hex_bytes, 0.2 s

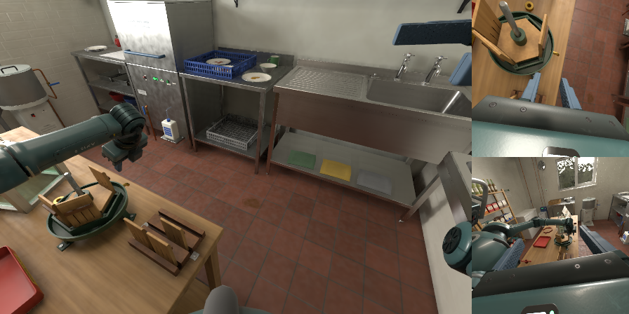R 182 37 206, -97 7 21, 21 -5 98, 110. L -347 410 479, -44 87 25, 48 -1 88, 39. Base. Head -3 39. Camera 649, 0 63 78, 100 0 0

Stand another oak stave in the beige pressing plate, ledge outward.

8008008008008008000005F46EC7AA800800800A5B800800800800800
